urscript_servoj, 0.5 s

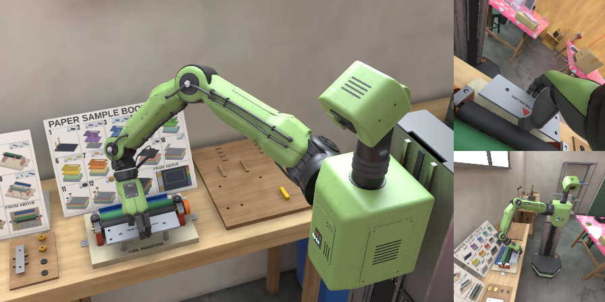R joints -54 130 78 61 51, 449 -399 87, -1 -2 -100, -1 100 -2, 58, tips 16 11 124, 24 84 126, 6 84 125, -11 43 56. Torso joints 647. Base. Camera 532 629 1052, -25 -77 -58, -95 31 -1
servoj([-0.9495, 2.2621, 1.3611, 1.0678, 0.8941])
rq_move(102)
set_thumb([0.016, 0.011, 0.124])
set_index([0.024, 0.084, 0.126])
set_middle([0.006, 0.084, 0.125])
set_ring([-0.011, 0.043, 0.056])
set_torso([0.647])
set_base([0.000, 0.000, 0.0000])

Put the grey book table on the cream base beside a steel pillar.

servoj([-0.9535, 2.2642, 1.3630, 1.0613, 0.8926])
rq_move(139)
set_thumb([0.015, 0.011, 0.124])
set_index([0.024, 0.083, 0.126])
set_middle([0.006, 0.083, 0.125])
set_base([0.000, 0.000, 0.0005])
